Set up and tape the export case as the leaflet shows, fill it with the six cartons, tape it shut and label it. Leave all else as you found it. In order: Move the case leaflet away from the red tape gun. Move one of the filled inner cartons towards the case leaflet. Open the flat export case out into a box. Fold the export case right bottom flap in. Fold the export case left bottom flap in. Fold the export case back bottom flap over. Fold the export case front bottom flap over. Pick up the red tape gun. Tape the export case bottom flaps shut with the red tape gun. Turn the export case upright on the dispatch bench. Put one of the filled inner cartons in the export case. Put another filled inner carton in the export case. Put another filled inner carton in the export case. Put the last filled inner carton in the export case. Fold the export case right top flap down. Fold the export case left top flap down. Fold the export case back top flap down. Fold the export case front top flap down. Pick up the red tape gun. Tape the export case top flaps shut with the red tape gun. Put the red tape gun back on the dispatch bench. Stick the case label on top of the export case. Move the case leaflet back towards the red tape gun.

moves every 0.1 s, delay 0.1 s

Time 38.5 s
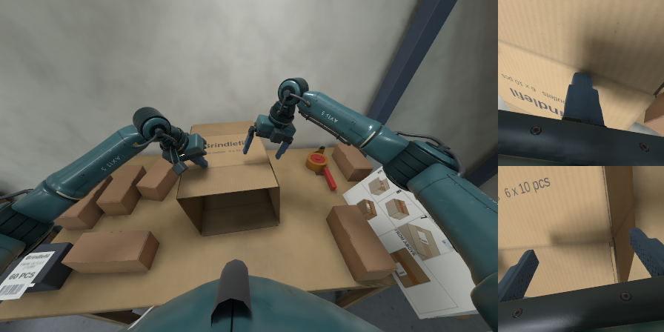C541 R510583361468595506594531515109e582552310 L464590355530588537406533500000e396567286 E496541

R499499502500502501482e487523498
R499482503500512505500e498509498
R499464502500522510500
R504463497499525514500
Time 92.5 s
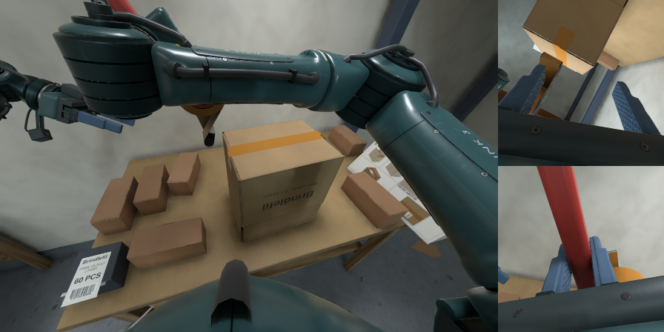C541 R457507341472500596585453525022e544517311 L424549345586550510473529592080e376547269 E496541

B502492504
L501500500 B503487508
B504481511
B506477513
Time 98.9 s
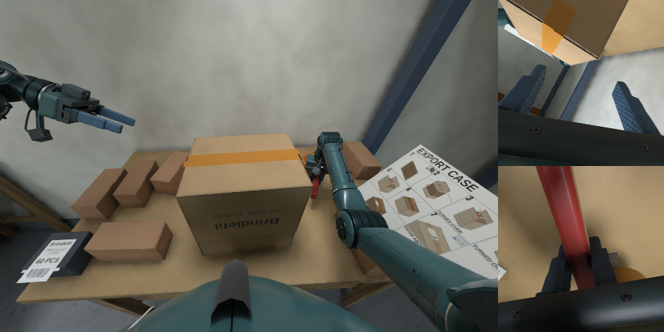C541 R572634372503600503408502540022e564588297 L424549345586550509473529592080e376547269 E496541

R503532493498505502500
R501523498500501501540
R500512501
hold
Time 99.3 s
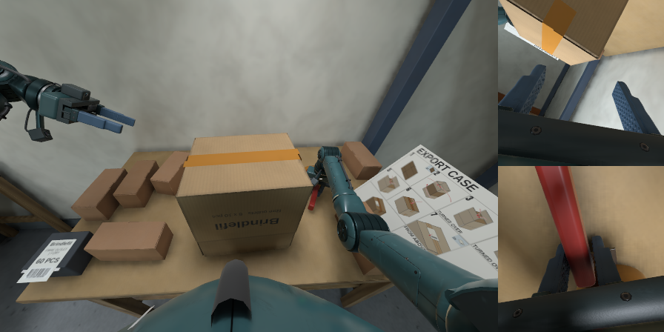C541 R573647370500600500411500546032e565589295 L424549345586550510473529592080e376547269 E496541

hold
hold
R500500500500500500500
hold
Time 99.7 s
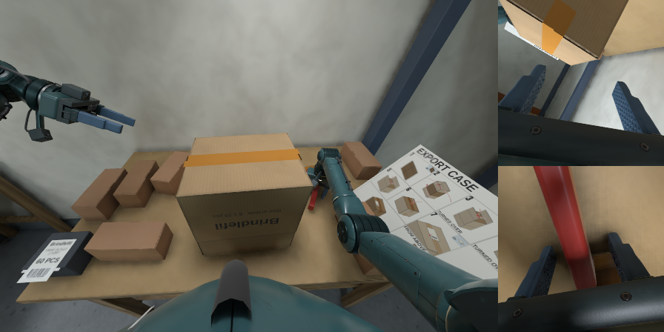C541 R573647370500600500411500546062e565590295 L424549345586550509473529592080e376547269 E496541

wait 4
R500501501
hold
hold
hold
R499484499
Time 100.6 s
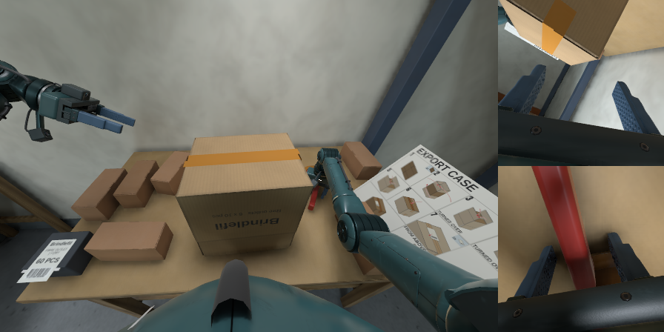C541 R573647370500600500411500546062e565590295 L424549345586550509473529592080e376547269 E496541

R499468500
R499461500
R500464500
R500477500
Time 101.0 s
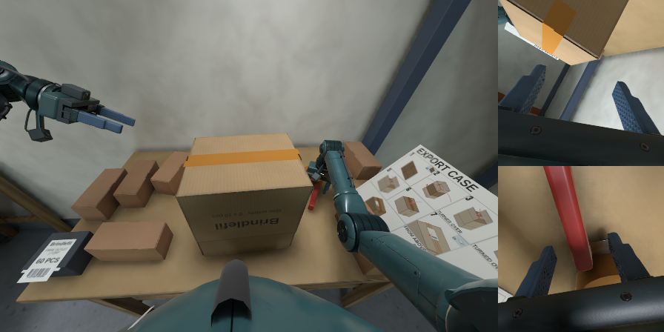C541 R573637370500600500411500546062e565590295 L424549345586550509473529592080e376547269 E496541

hold
hold
hold
R500500500
R503498503502499499514 L498498500501501500496
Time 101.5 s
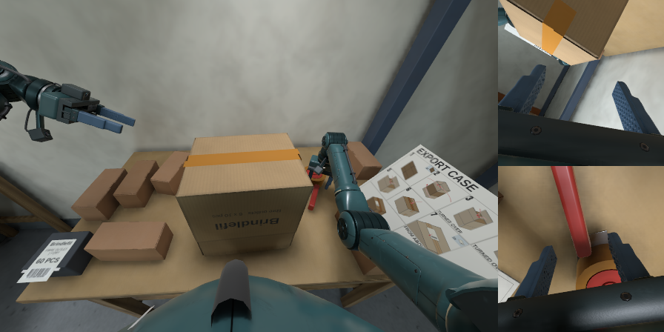C541 R573631370500600500411500546062e565589296 L424549345586550509473529592080e376547269 E496541

R516488518510496492500 L490489499508504499500
R530476535519492485500 L482479498515507498500
R536467544524489482500 L479477497518508498500
R536464545526487480500 L481480497517508498500
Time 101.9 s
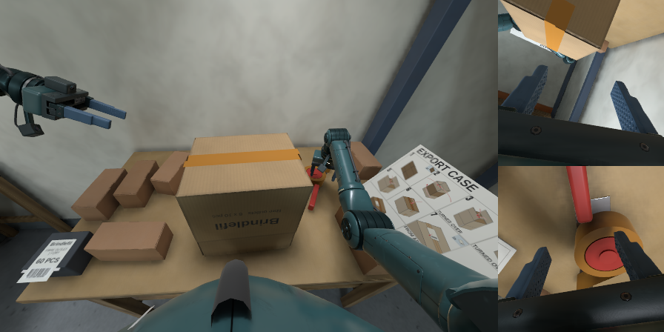C541 R581625379513597519408505539076e567588296 L419544345588547510480516597076e376546269 E496541

R532462544525486479500 L487487498514507499500
R529460542525484478500 L492493499512506499500
R525454541525482476500 L496499499513505499500
R519451538525481474500 L499503498514505499500
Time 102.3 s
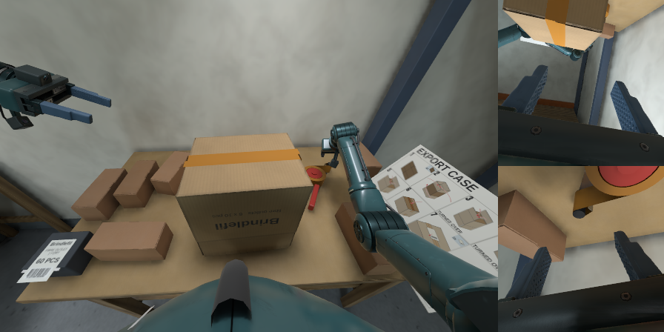C541 R595606400534572560406526522076e576587295 L414539344590542512490493599076e376545269 E496541

R509449534525479473500 L501506497515505499500
R501449530525477471500 L502509498517505499500
R491448525524475470500 L505514497519506499500
R482452519523475470500 L509519497521506499500
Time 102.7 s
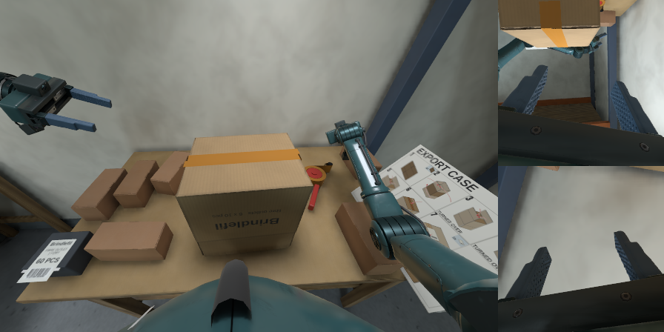C541 R597587412533536587416554509076e582588292 L415542343591538514497472596076e375548267 E496541

R472457511523473471500 L511524497523506499500
R465464503522472471500 L513526497524506499500
R459472494520472471500 L516529497526506499500
R453482486520471472500 L518533496527506499500
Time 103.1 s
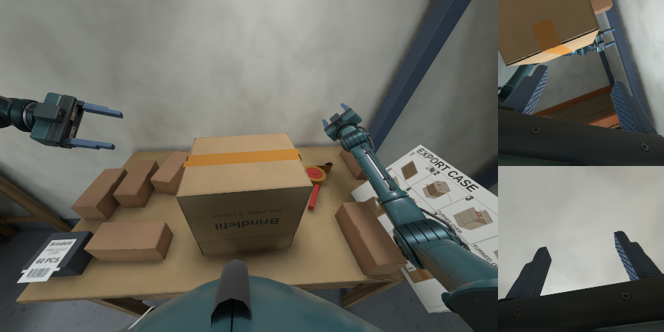C541 R585570415504498600443582504076e592586288 L420552342593531518504442582076e373555261 E496541

R450492477519470473500 L519536496527506499500
R450501470517470475500 L520536496527506499500
R453509464516470477500 L521536496527506499500
R456517459515471479500 L520536496526506499500
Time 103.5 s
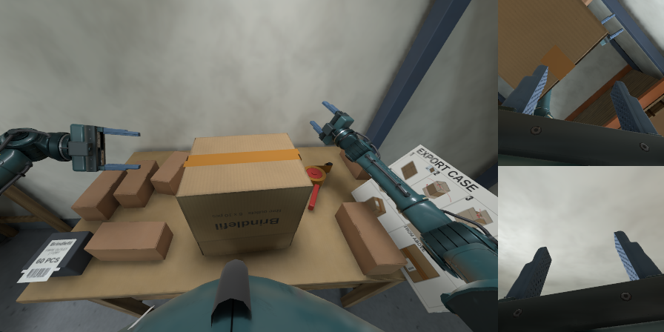C541 R565566405458479588475596511076e602582283 L428567340596522520508415552076e373564255 E496541

R461524455513472481500 L519534496524506499500
R465528451512472482500 L518532496522505499500
R471531449511472484500 L518531496522505499500
R477532449510473487500 L517531496522504499500
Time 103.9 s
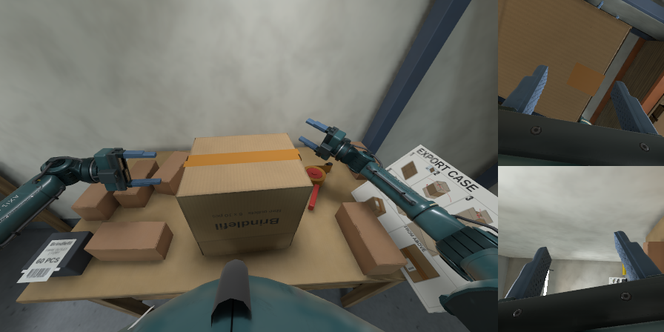C541 R548578383419482556496596526076e607581279 L437583338598512518509402515076e379577253 E496541

R483535449508474488500 L517531496521504499500
R488537448507474489500 L517530496521505499500
R493539446507474491500 L517531496521505499500
R496540446506475492500 L517531496521505499500
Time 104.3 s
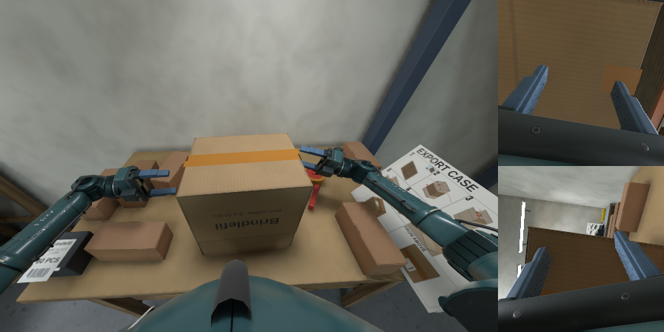C541 R542591364404490526500594535076e608581278 L443594336599505514507401487076e384584253 E496541

R498539448505476492500 L517531496521504499500
R500536452504478493500 L516528496520504500500
R500524469503485496500 L510518497513503500500
R500510488 L504507499
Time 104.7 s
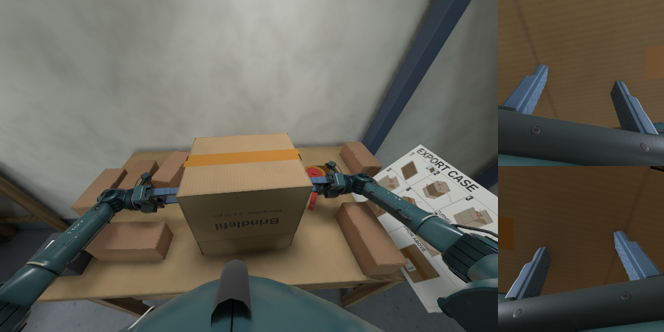C541 R542607343400499492496591542076e607582276 L450607334600500509504409458076e393593256 E496541

hold
R500500500
R499500500 L501499500
R492500498 L511499500
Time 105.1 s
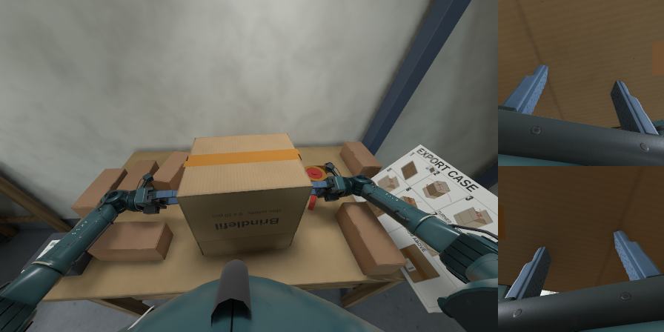C541 R542607342400500491496591542076e607582277 L450607334600500509504409458076e394593256 E496541

R484500497 L521500499
R481500496 L522500499
R482500497 L516500500
R485500498 L509500501
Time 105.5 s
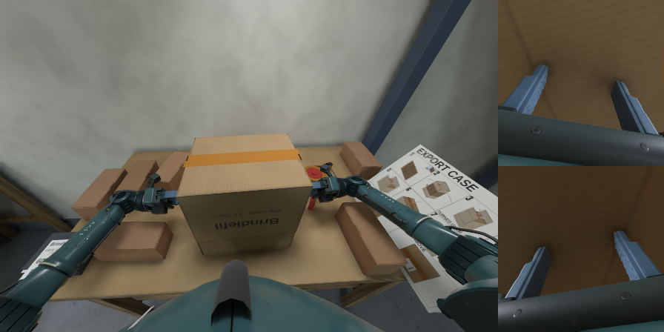C541 R535607341400500491496591542076e607584276 L458607334600500509504409458076e395595256 E496541

R489500498
R492501499 L501500500
hold
hold
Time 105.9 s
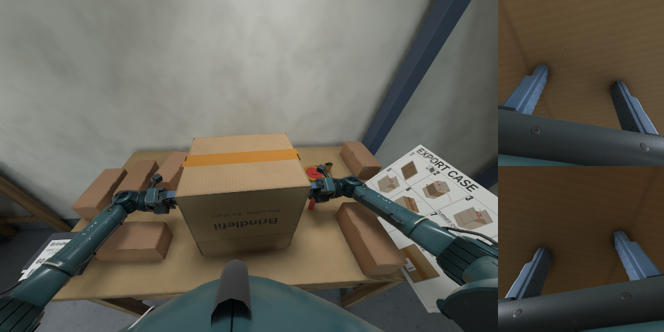C541 R533607341400499492496591542076e606584276 L458607334600500508503409458076e396595256 E496541

hold
R494501498 L504500501
R493499498 L505498501
R493489498 L506488501
R493477498498499499500 L506476501499499500500
R493469498491499498500 L506470500492499500500
R493469498483500498500e513482502 L506469499482500499500
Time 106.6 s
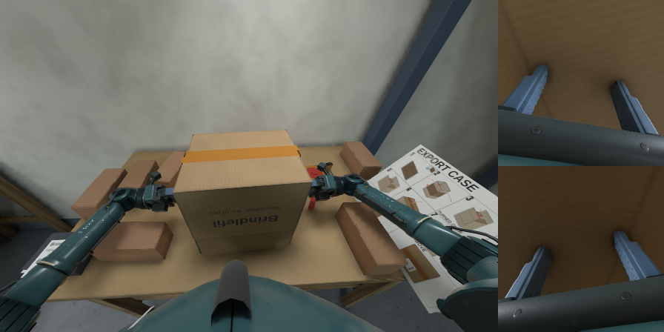C541 R533602341400499492496591541076e608583275 L458602334600500509503409459076e394594256 E496541

R493471498472500497500 L506471499471500497500
R493476497464500496500 L506476499464500497500
R493485496461500496500 L506485498461500497500
R493494495461500497500 L506494498462500497500
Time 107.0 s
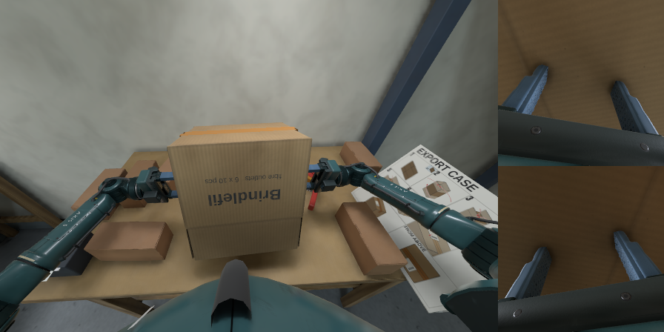C541 R533591341400500492499600505076e613575276 L458591334600500508500400495076e389588256 E496541

R493499496462500497500 L506499498462501497500
R493499496462501497500 L505499499462501497500
R493498496462501497500 L505500498462501496500
R493498496462500497500 L505500498462501496500
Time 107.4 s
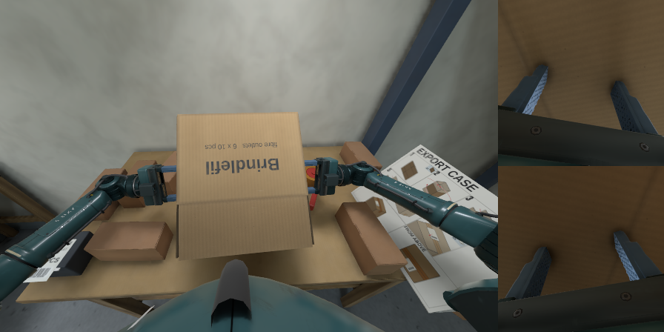C541 R532590339400500493504587451076e616572276 L458590334600500508496413549076e385584257 E496541

R493498497462500498500 L506499498462501497500
R493499497462501498500 L506499498462501497500
R493498497462501498500 L506499498462501497500
R493498497462502498500 L506499498462501496500
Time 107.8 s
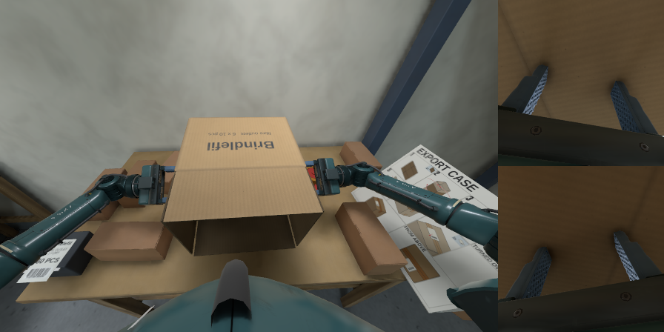C541 R532590338400501493507548412076e617568276 L457590333600500508494452588076e382580257 E496541

R493498497462502499500 L505499498462501496500
R493498497462502499500 L506499497462501496500
R493498498461502498500 L506499498462501497500
R493499498461502498500 L506498498462501497500
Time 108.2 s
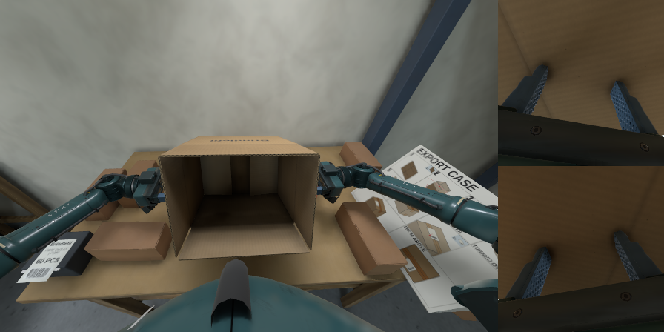C541 R532590337400500493507495400076e618566276 L457590333600501507493506600076e380576258 E496541

R493499498461503498500 L506498498462501496500
R493501497461503498500e502492502 L506500497463501496500
R493509497461502497500e500494504 L506508497463501496500
R493519498463502497500 L506517498464501497500
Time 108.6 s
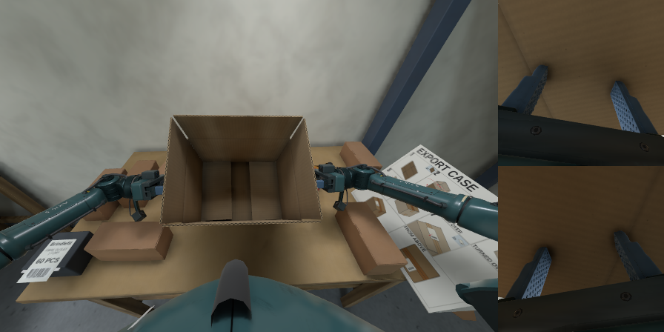C541 R531590336400499494506442419076e619563277 L457590333600501506495558581076e379572259 E496541

R493526498468502497500 L506523499469501497500
R493528497476502498500 L506525499477501497500
R494527498485501498500 L506524498486501498500
R494524499493501498500 L507521498494501499500
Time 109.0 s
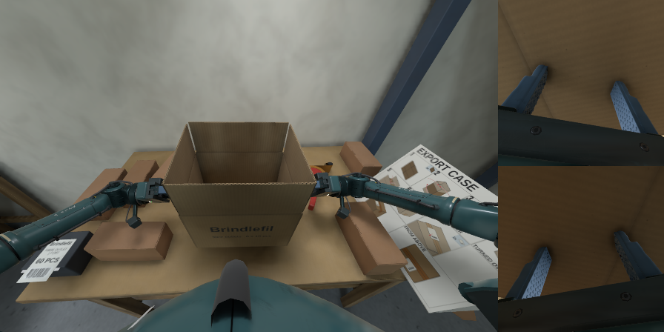C541 R531599335400499495504412453076e617564279 L456599332600501505497588547076e380573261 E496541

R494518500 L506515499
R494513499 L507510499
R494508500 L507505500
R495506500 L507503499
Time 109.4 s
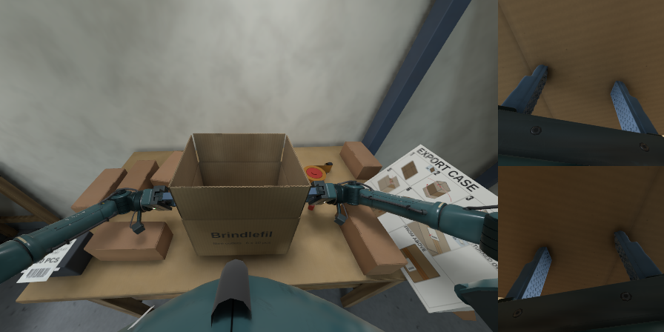C541 R531607335400499495503409458076e615568280 L456607332600501505497591542076e383576263 E496541

L507501499
R494502499
hold
hold
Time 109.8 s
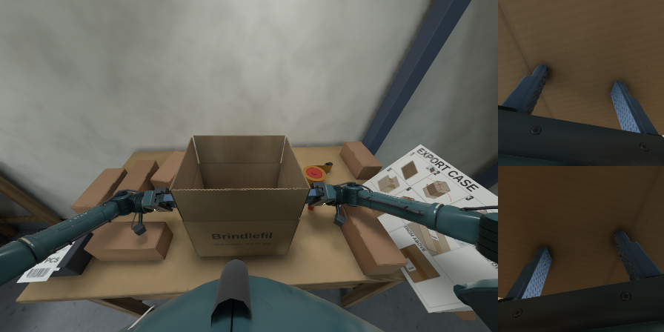C541 R531608335400499495503409458076e614568280 L456608332600501505497590543076e383577263 E496541

R503501500 L498498499
R511501501 L490498499
R519501502 L482499499
R520500501 L481500499
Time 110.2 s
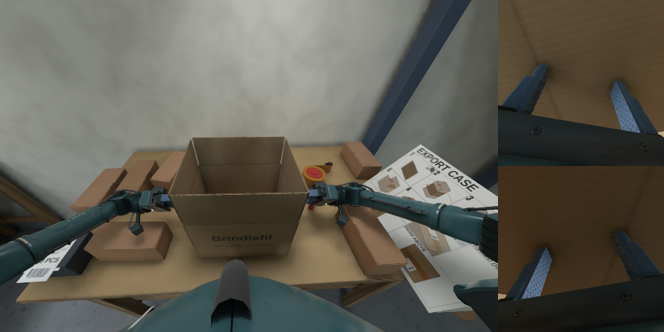C541 R535608335400500495502409458076e615568279 L453608331600500504498590543076e383576262 E496541

R512500500 L487500500
R504500500
hold
hold
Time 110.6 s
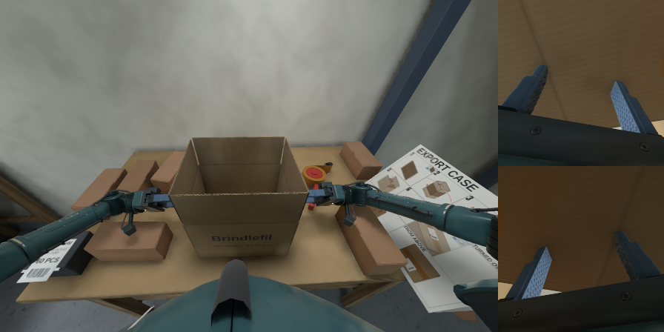C541 R538608335400500496502409458076e616567278 L449608331600500504498590543076e382576262 E496541

R503489501 L488499503512504507532
R505477501 L476498507524508515500
R506471501 L469497509530510518500
R506472501 L469498509530510519500
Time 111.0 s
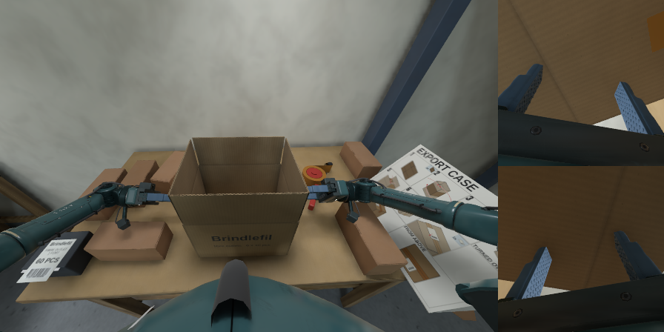C541 R539602335400500496501409458076e618565277 L443607333599513498491578562091e382573264 E496541

R506472501 L469498509530510519500
R505472501 L469497510529510518500
R505472500 L468497511529511518500
R506473500 L468497511529512518500
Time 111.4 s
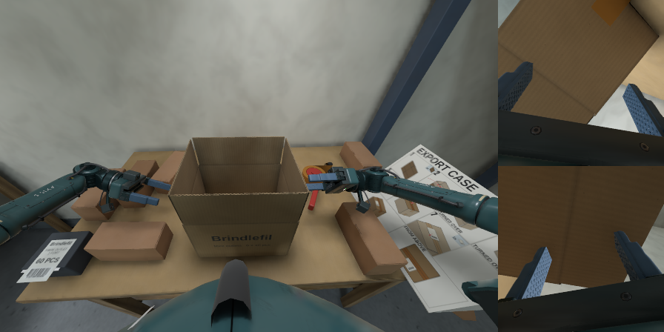C541 R542590336400500496501409458076e622559275 L430606337592540496486541590108e380566267 E496541

R506472501 L468497511528513518500
R506473501 L468497511526514518500
R506472501 L468497511525516518500
R506472501 L467497511524518517500
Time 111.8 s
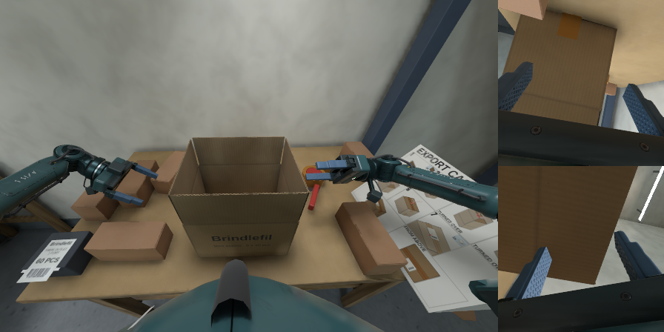C541 R544579336400501496501409458076e624554272 L416605342578563500501500600108e378561268 E496541

R505472501 L467497511522519517500
R505472501500500501500 L467496511520521518500
R506472501 L467496511519522519500
R506472501 L467496511517523519500
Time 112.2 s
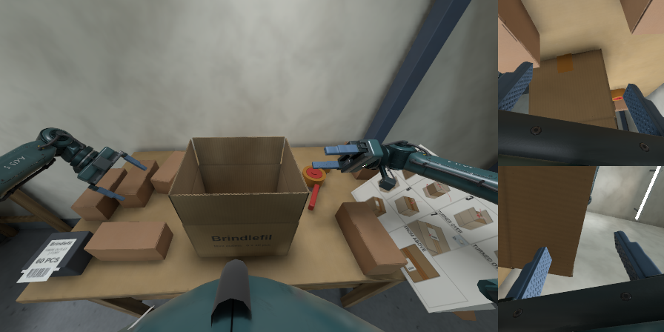C541 R547567336400500496502409458076e626550270 L402604347560580502533473590108e379556271 E496541

R506473500 L467495511515525519500
R506473500 L467495511514527520500
R506472501 L466495511513527521500
R506472501e502490498 L465495511512527521500
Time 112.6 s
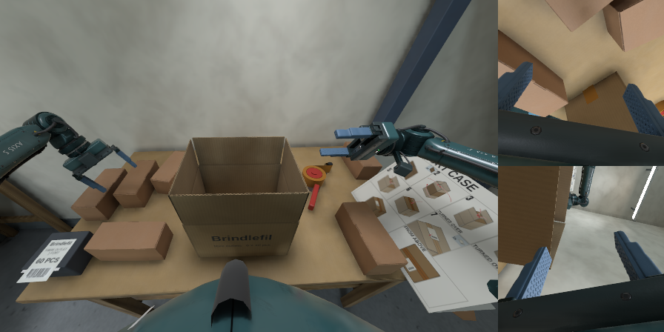C541 R550554337400500495502409458076e628546267 L386602352534594503574471560108e381550276 E496541

R506472501 L465494511512528521500
R506473501 L466494512512527521500
R506473501 L466493512512527521500
R505474501 L468493512511526520500
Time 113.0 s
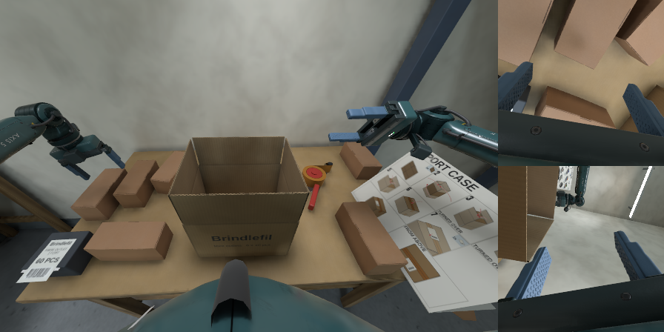C541 R552543337400500495502409458076e628543267 L373599356511599510596487526108e381547277 E496541

R503483500 L480496508507517513500
R501494500 L492499503
hold
hold
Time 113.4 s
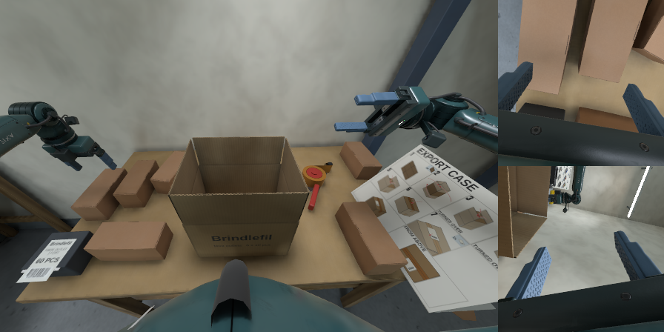C541 R553538337400500495502409458076e628542267 L366598359499598517600500506108e380546275 E496541

hold
B501505499
B503512498
B506521497
B507527497
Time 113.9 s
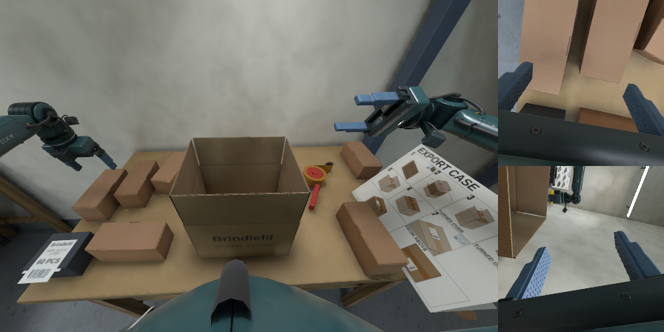C541 R553538337400500495502409458076e628542267 L366597359499598517600500506108e379546275 E496541

B508531496
L500500500 B508531496
B508529496
B507524496
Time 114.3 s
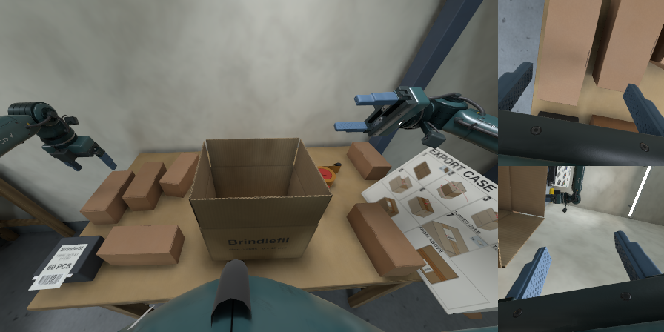C541 R553538337400500495502409458076e627542267 L366598359499598517600500506108e378546276 E496541

B505516497
B502507499
hold
hold
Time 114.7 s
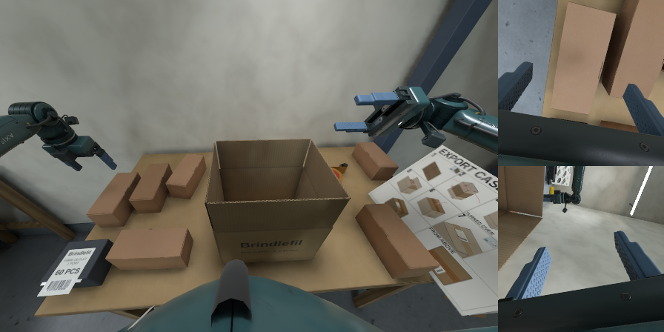C541 R553538337400500495502409458076e629542267 L367598359499598517600500506108e380546275 E496541

hold
hold
hold
hold
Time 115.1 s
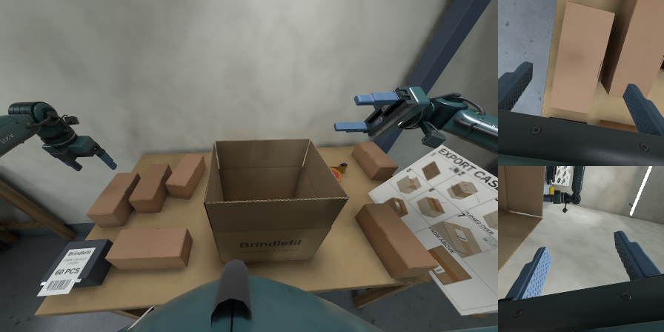C541 R553538337400500495502409458076e628542267 L366598359499598517600500506108e380546275 E496541

hold
L499500500
hold
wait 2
L502521498
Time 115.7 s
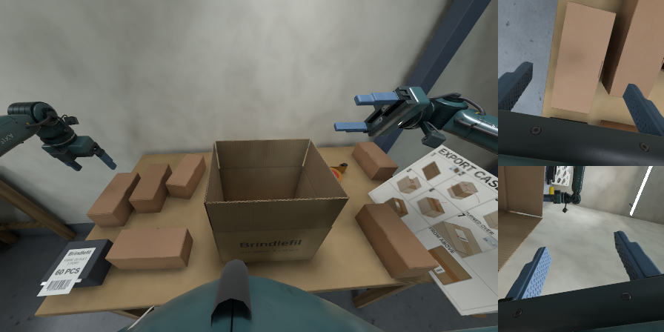C541 R553538337400500495502409458076e628542267 L366598359499598517600500506108e380546275 E496541

L503542496
L503552495500499500500
L502547498
L501541499
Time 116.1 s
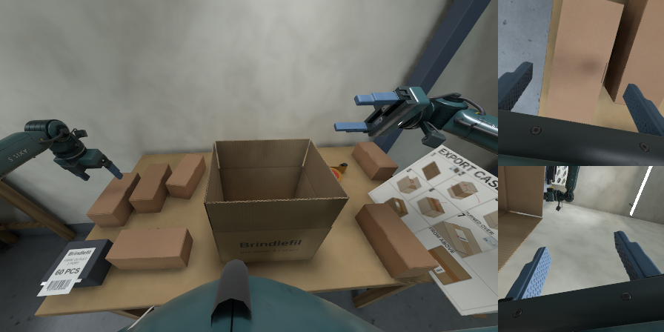C541 R553538337400500495502409458076e628542267 L367614357499598517600500507108e380553274 E496541

L500536500
L500531500
L500526500
L500516500
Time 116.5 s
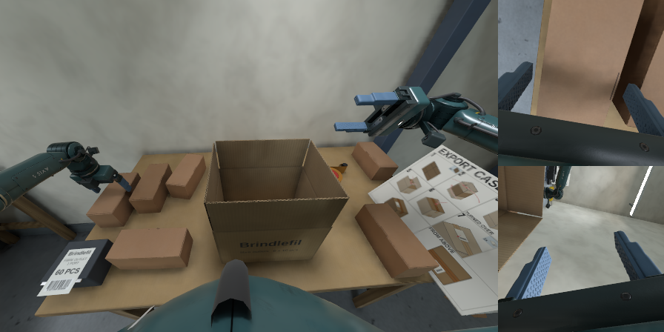C541 R553538337400500495502409458076e628542267 L367629357499598517600500507108e383559276 E496541

hold
hold
L499499500500500500468
hold
